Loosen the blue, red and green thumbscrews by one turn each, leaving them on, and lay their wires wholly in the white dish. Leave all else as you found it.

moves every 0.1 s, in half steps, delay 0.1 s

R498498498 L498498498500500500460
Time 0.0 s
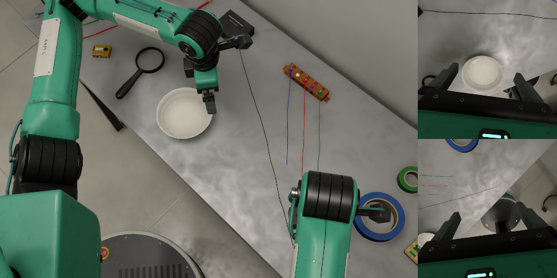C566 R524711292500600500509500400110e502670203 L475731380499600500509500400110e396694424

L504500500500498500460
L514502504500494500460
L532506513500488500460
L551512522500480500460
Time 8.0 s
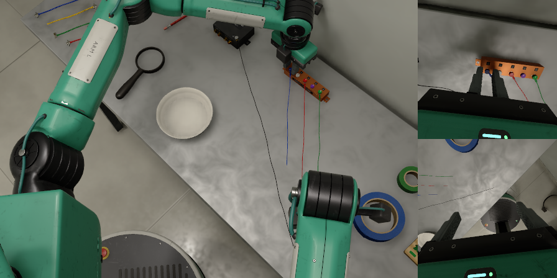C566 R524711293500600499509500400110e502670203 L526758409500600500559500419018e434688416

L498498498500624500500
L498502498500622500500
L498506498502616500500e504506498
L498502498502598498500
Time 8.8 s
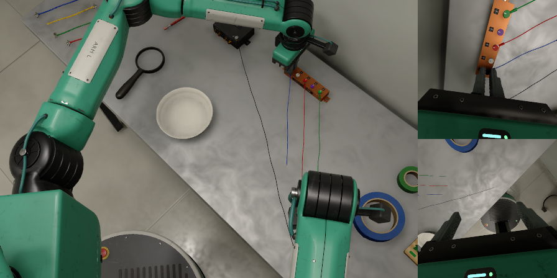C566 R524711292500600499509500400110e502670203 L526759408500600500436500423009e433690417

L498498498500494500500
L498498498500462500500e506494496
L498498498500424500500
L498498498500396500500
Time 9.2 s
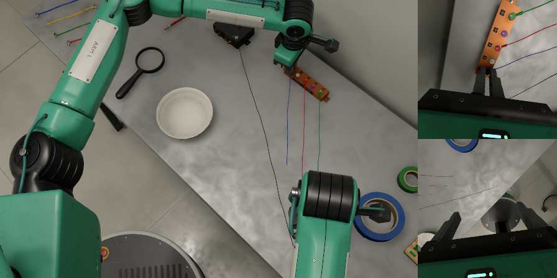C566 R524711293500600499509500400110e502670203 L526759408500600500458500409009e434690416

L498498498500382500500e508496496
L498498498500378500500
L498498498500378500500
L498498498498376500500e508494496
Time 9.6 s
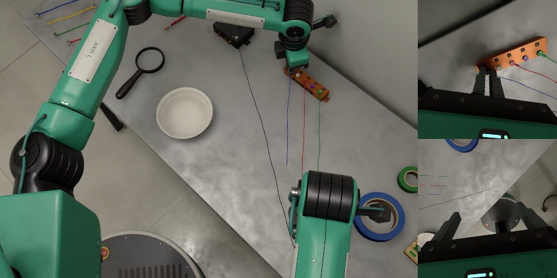C566 R524711293500600499509500400110e502670203 L526759409500600500531500405009e434689416

L498498498498376500500
L498498498500378500500
L498498498500376500500e508496496
L498498498498376500500
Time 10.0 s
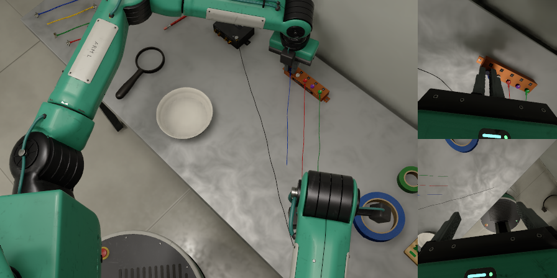C566 R524711293500600499509499400110e502670203 L526759409500600500597500474009e434688416

L498498498498376500500
L498498498500378500500e506494496
L498498498500382500500
L500498498500400500500
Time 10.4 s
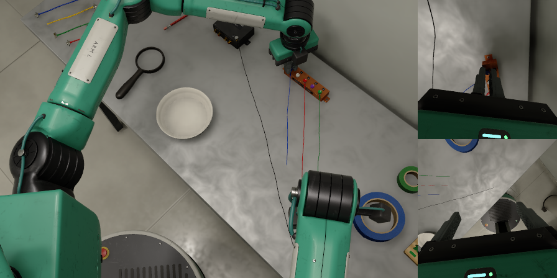C566 R524711293500600499509499400110e502670203 L526759409500600500587500549009e434687416

L500498498500426500500
L500498498500460500500
hold
hold
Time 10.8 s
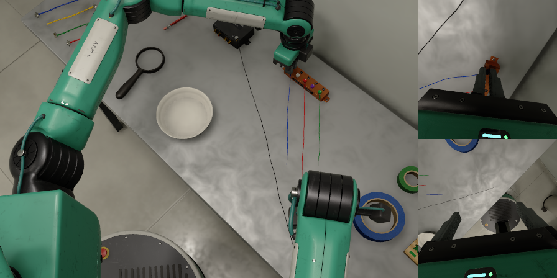C566 R524711293500600499509500400110e502670203 L526759409500600500557501582009e434687416

hold
L500498498502500498510
hold
L498498498
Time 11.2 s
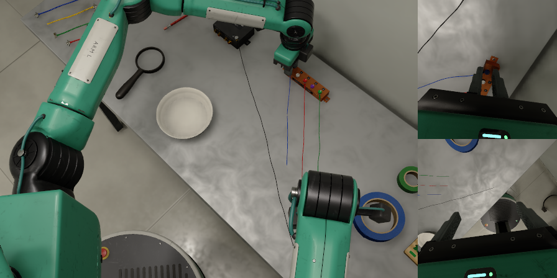C566 R524711293500600499509500400110e502670203 L526759409500600500557500582019e434687416

L498496498500502500500
L498494498500512500500
L498488498500532500500e506494496
L498484496500560500500e506492496
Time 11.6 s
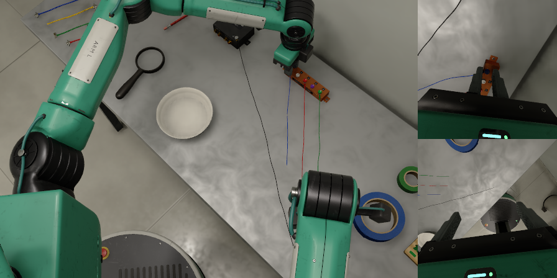C566 R524711293500600499509500400110e502670203 L526759408500600500561500579019e434687416

L502482494500590500500e506498496
L506486490500608500500e512502494
L510492486500616500500e516504492
L513496482502618500500e520502491
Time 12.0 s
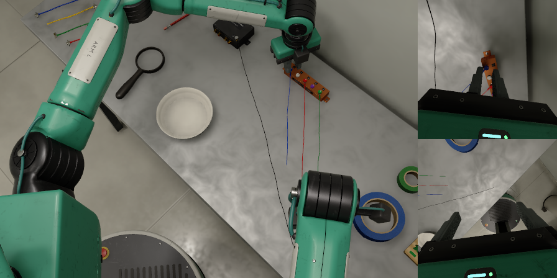C566 R524711293500600499509500400110e502670203 L527756408500600500597500525019e435686416

L513498482502618500500e520504491
L511496482500618500500e520502491
L510498484500616500500e520502491
L513496482500616498500e520504491
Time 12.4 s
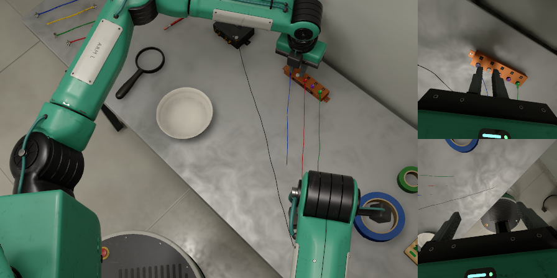C566 R524711293500600499509500400110e502670203 L530756404500600500583500444019e438687414

L513496482500616498500e520504491
L512496484502616500500e518506491
L510498484502616500500e524504489
L508502484500608500500e518506491
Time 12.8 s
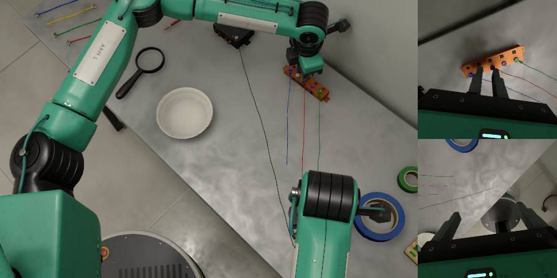C566 R524711293500600499509500400110e502670203 L533756401500600500515500401019e440687413

L506504488500594500500e516508492
L504510494500578498500e514508494
L500514496500564498500
L498512498502546500500
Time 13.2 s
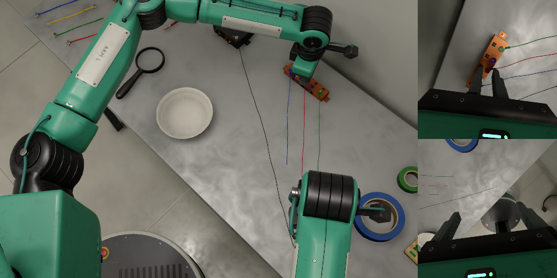C566 R524711293500600499509500400110e502670203 L535758400500600499452500412019e443688412

L496506498502530500500
L498502498500516500500
hold
L498500498500502500500
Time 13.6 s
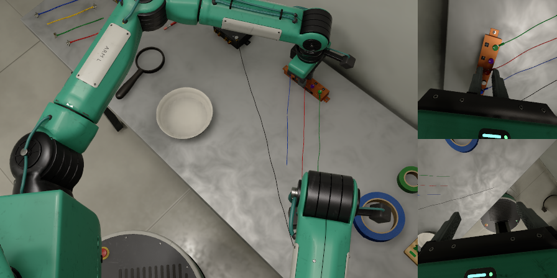C566 R524711292500600499509500400110e502670203 L535759400500600500436500423019e443689412

hold
hold
L496498498
L496496498500498500481
hold
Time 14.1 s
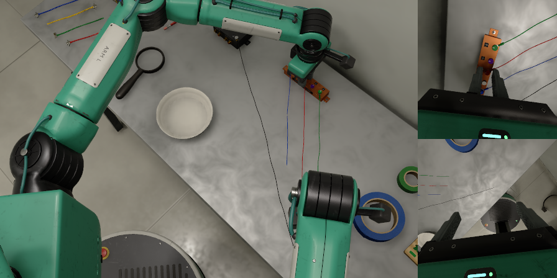C566 R524711293500600499509500400110e502670203 L535759400500600500435500424019e443689412

L498494498
hold
L498494498500494500500
L498494498500462500500
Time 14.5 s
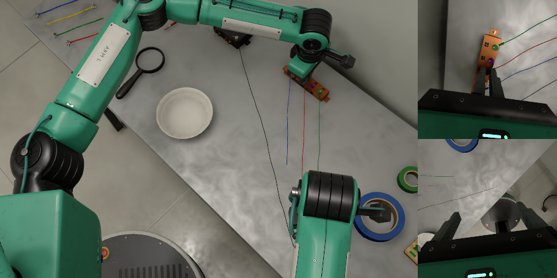C566 R524711293500600499509499400110e502670203 L535759400500600500436500423008e443689412

L498494498500424500500e506498496
L498494498500396500500
L498494498500382500500e510494494
L498494498500378500500
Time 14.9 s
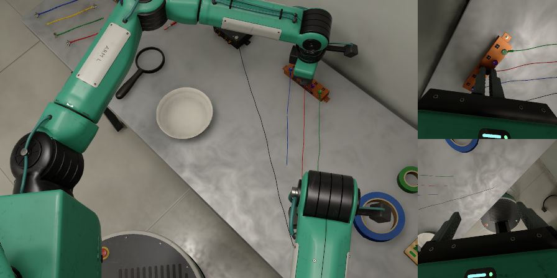C566 R524711293500600499509500400110e502670203 L535759400500600500487500401008e443689412

L498496498500376500500e508492494
L498496498498376500500
L498496498498376500500e508492494
L498496498498376500500
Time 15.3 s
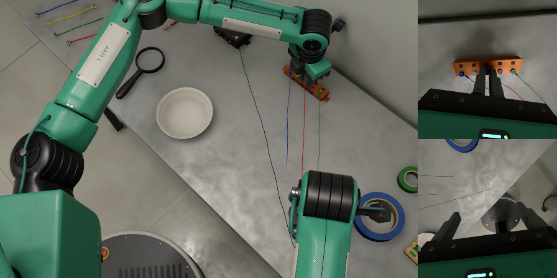C566 R524711293500600499509500400110e502670203 L535759400500600500561500420008e443688412

L496496498500376500500
L496496498500376500500e506494496
L496496498500378500500
L498496498500378500500
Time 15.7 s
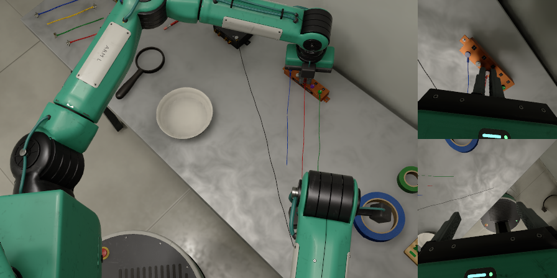C566 R524711293500600499509499400110e502670203 L535759400500600500600500497008e443686411

L498496498500382500500e508496494
L498496498500402500500
L496496498500428500510
L496496498500458500500
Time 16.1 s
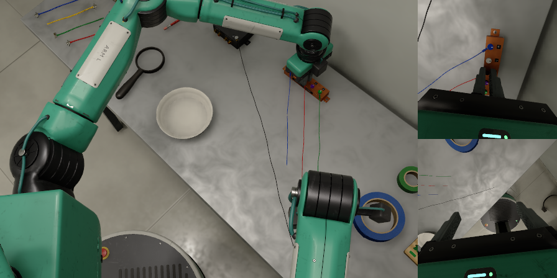C566 R524711293500600499509499400110e502670203 L535759400500600500571500570008e444685411

hold
hold
L500496496500508500500
L500492498500540500500e508496494
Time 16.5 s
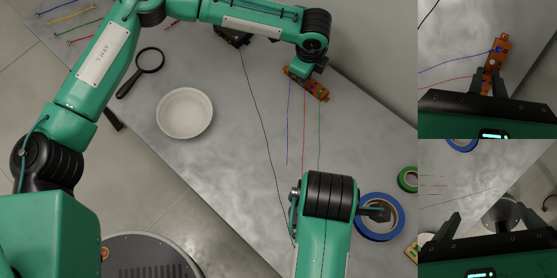C566 R524711293500600499509500400110e502670203 L535759400500600500557500582018e443685411

L498490498500576500500e504496496
L498490498500602498500e504502498
L496496498502616498500e504508500
L498498498502622500500
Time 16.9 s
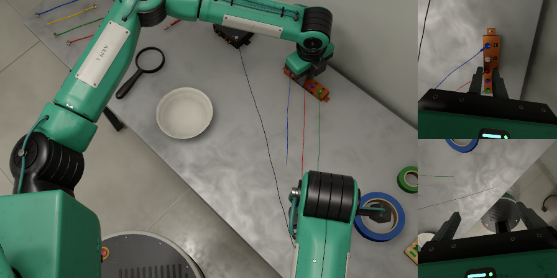C566 R524711293500600499509500400110e502670203 L535758400500600500588500548018e443685411

L498498498502624500500
L498498498500624500500e504508498
L496498498500624500500
L498494498500624500500
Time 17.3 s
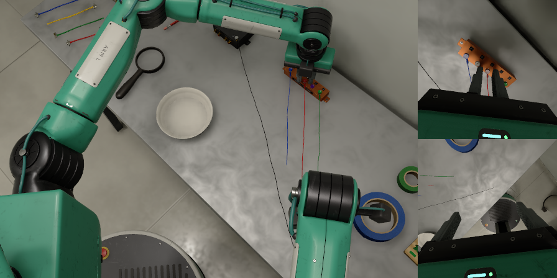C566 R524711293500600499509499400110e502670203 L535758400500600500593500462018e443687412

L498496498500622500500e504508498
L498498500502624500500
L498498500502624498500e508500496
L498502498500622500500
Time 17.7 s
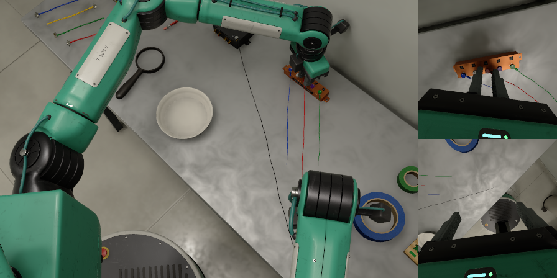C566 R524711293500600499509500400110e502670203 L535758400500600500519500402018e443688412

L498504498500618500500
L498504498502598500500
L498500500502572498482e504502498
L498496498500540498500
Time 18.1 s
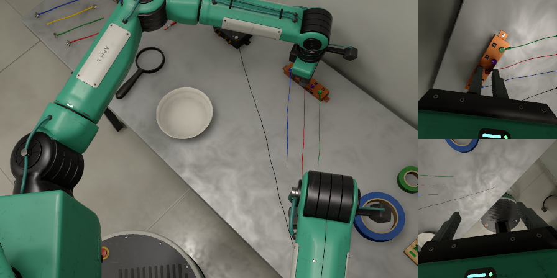C566 R524711293500600499509500400110e502670203 L535759400500600500451500413018e443690412

L498496498500514500500
L498496498
L498496498500494500500
L498496498500462500500
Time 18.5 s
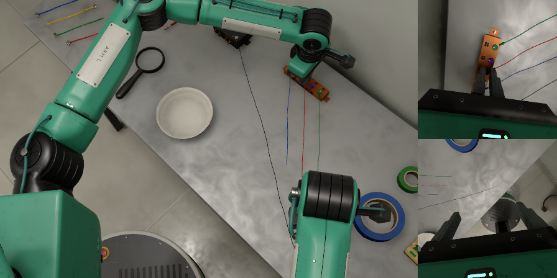C566 R524711293500600499509500400110e502670203 L535759400500600500436500423009e443689412

L498496498500424500500
L498496498500396500500e504494496
L498496498500382500500
L498496498500378500500
